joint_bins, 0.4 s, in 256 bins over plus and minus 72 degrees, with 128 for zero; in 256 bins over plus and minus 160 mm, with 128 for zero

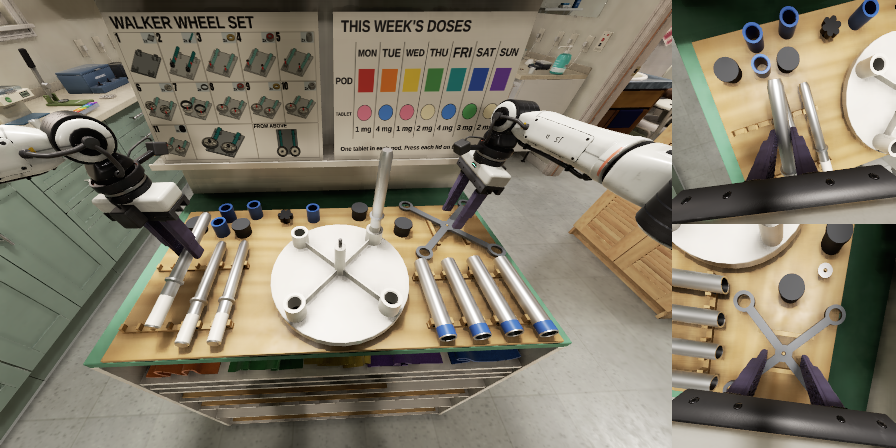R joints 88 35 -92 43 -82 86 -81, 616 -344 64, 0 12 -99, 100 -1 0, 60. L joints 104 57 -107 96 -79 78 28, 493 293 99, 5 -13 -99, -16 -98 12, 24. Torso joints 380. Base. Head -3 44. Camera 152 -4 493, 72 -3 -69, -5 -100 0

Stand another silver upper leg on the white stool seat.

128 128 128 128 128 128 128 120 127 133 137 139 127 111 119 0 128 128 128 128 128 128
